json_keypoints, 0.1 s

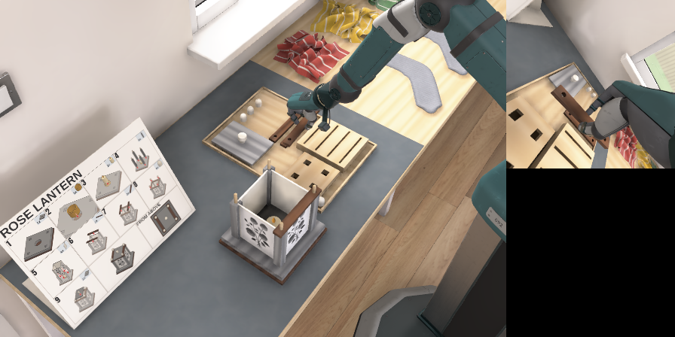R 128 -598 135, -17 -7 -98, 33 -94 1, 9, tips 15 30 124, 15 64 126, 7 43 68. Base. Camera 849 151 1197, -38 -51 -77, -80 60 -1
{"arm": {"points": [148.2, -590.0, 252.9, 123.7, -584.7, 134.7, 133.1, -611.8, 135.0], "thumb": [14.8, 29.8, 124.5], "index": [15.1, 63.7, 125.8], "middle": [6.7, 43.4, 68.0]}, "base": [0.0, 0.0, 0.000]}

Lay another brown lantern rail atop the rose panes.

{"arm": {"points": [158.2, -544.3, 283.0, 135.4, -543.2, 164.7, 142.5, -561.9, 164.9], "thumb": [14.9, 33.0, 123.9], "index": [15.4, 60.2, 125.1], "middle": [6.6, 43.9, 67.7]}}
